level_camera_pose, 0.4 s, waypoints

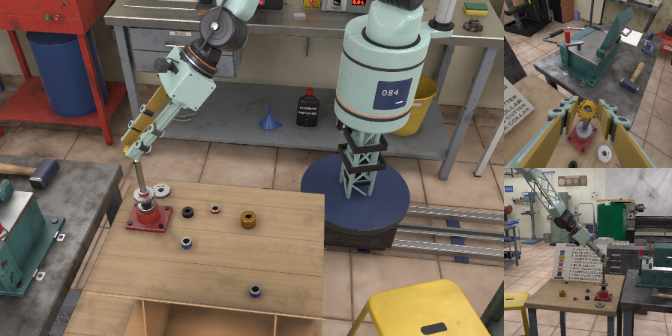R -279 718 868, -65 72 -26, -37 0 93, 44. Base. Camera 994, 0 68 74, 100 0 0
R430679467435572474463500593044 B500500500

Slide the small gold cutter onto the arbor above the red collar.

R431698468436572475463500593034
